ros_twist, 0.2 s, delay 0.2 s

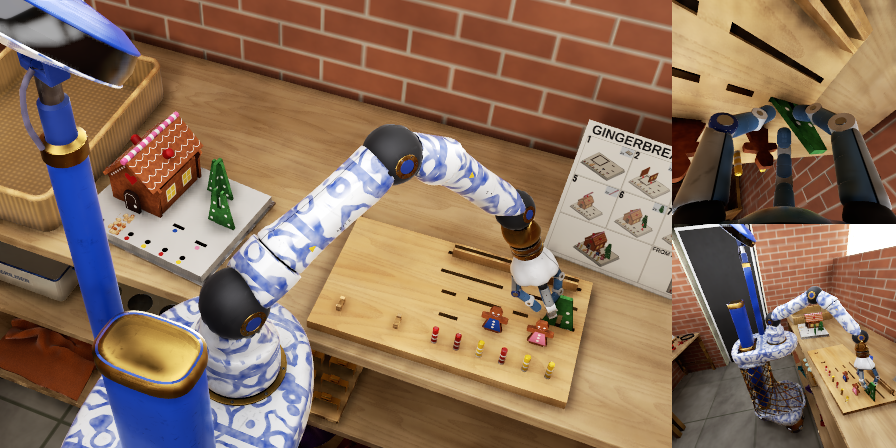R 489 -454 870, 2 -42 -91, 4 -91 42, 24, tips 0 -20 146, 18 10 147, -17 10 146. Base. Camera -697 -444 2216, 65 24 -72, 38 -92 3

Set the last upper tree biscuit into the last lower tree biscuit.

twist: {linear: {x: 0.000, y: -0.004, z: -0.017}, angular: {x: 0.00, y: 0.00, z: 0.00}}
gripper: {position: 0.024}
thumb: {thumb_x: 0.000, thumb_y: 0.000, thumb_z: 0.000}
index: {index_x: 0.000, index_y: 0.000, index_z: 0.000}
middle: {middle_x: 0.000, middle_y: 0.000, middle_z: 0.000}
cmd_vel: {linear: {x: 0.000, y: 0.000}, angular: {z: 0.00}}
